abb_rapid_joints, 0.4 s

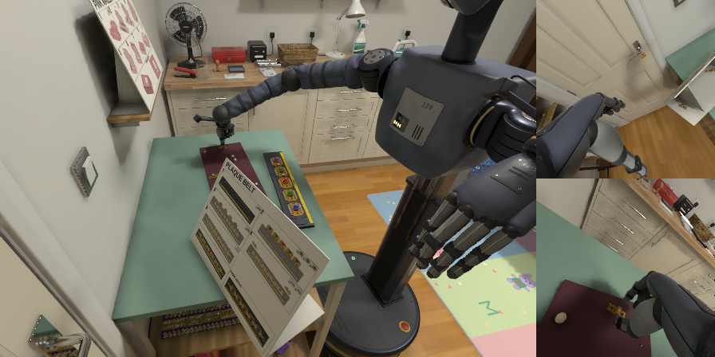R joints 57 59 -79 56 50 -80 115, 491 -641 35, -1 0 -100, -31 -95 0, 12, tips 15 28 125, 15 66 125, 6 43 74, -10 40 66, -21 39 59. L joints 84 86 -46 129 88 -93 42, 401 345 426, 0 0 -100, -100 0 0, 96, tips 15 12 123, 21 -106 124, 4 -106 125, -13 -107 122, -28 -104 102. Torso joints 773. Base. Camera 729 474 718, -31 -72 -62, -93 37 3
T_ROB_R: MoveAbsJ [57.1,59.2,-78.8,56.0,49.6,-79.5,115.1], vmax, fine, tool0;
T_ROB_R: g_MoveTo 12.0;
T_ROB_R: Set_thumb [14.6,27.5,124.5];
T_ROB_R: Set_index [15.1,65.6,125.1];
T_ROB_R: Set_middle [6.2,43.5,74.3];
T_ROB_R: Set_ring [-9.7,40.4,65.6];
T_ROB_R: Set_little [-21.5,39.3,59.1];
T_ROB_L: MoveAbsJ [84.0,85.6,-45.9,129.0,88.4,-92.8,42.2], vmax, fine, tool0;
T_ROB_L: g_MoveTo 96.0;
T_ROB_L: Set_thumb [15.1,12.0,123.1];
T_ROB_L: Set_index [21.1,-105.7,124.2];
T_ROB_L: Set_middle [4.0,-106.2,125.3];
T_ROB_L: Set_ring [-12.5,-106.9,121.5];
T_ROB_L: Set_little [-28.1,-104.4,102.2];
Set_torso [773.5];
Set_base [0.0,0.0,0.0];

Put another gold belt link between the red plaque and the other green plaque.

T_ROB_R: MoveAbsJ [56.2,57.9,-78.8,53.8,49.2,-78.0,115.0], vmax, fine, tool0;
T_ROB_R: g_MoveTo 11.8;
T_ROB_R: Set_thumb [14.7,27.6,124.5];
T_ROB_R: Set_index [14.9,65.4,125.0];
T_ROB_R: Set_middle [6.6,44.0,74.6];
T_ROB_R: Set_ring [-9.7,40.5,65.2];
T_ROB_R: Set_little [-21.3,39.3,58.9];
Set_base [-0.1,0.0,0.0];
